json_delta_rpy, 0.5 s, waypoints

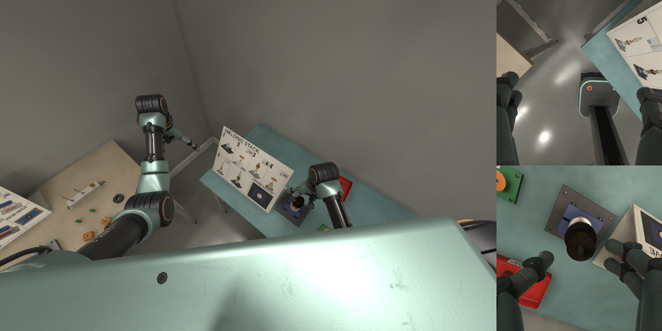R 336 -278 191, 0 0 -100, 26 97 0, 57, tips 0 -38 146, 12 37 147, -12 36 146. L 573 238 311, 0 0 -100, 0 -100 0, 126, tips 0 75 145, 12 -74 147, -12 -74 147. Base. Camera 121 -10 901, 50 -6 -86, -12 -99 0

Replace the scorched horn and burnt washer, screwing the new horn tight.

{"right": {"position": {"x": -0.4, "y": 0.8, "z": -20.5}, "rotation": {"roll": 1.6, "pitch": -0.1, "yaw": 0.0}, "grip": 0.26, "thumb": {"thumb_x": 0.0, "thumb_y": 12.6, "thumb_z": 0.0}, "index": {"index_x": 0.0, "index_y": -12.5, "index_z": 0.0}, "middle": {"middle_x": 0.0, "middle_y": -12.4, "middle_z": 0.6}}, "left": {"position": {"x": -0.6, "y": 1.1, "z": 0.0}, "rotation": {"roll": 0.0, "pitch": -0.1, "yaw": 0.0}}, "base": {"forward": 0.0, "left": 0.1, "turn_left": 0.0}}
